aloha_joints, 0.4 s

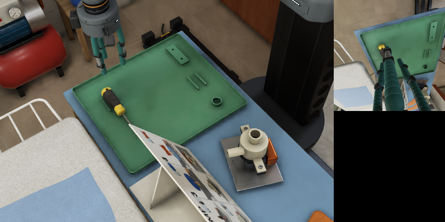R joints -6 18 47 75 -18 68 29, 659 -76 964, 1 0 -100, -87 -50 -1, 54. Torso joints 803. Base. Camera 933 727 1862, -28 -51 -81, -83 55 -6
[-0.105, 0.315, 0.817, 1.307, -0.316, 1.183, 0.514, 0.42, 0.803, 0.000, 0.000, 0.000]

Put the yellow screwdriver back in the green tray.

[-0.103, 0.313, 0.795, 1.317, -0.326, 1.211, 0.505, 0.42, 0.803, 0.000, 0.000, 0.000]
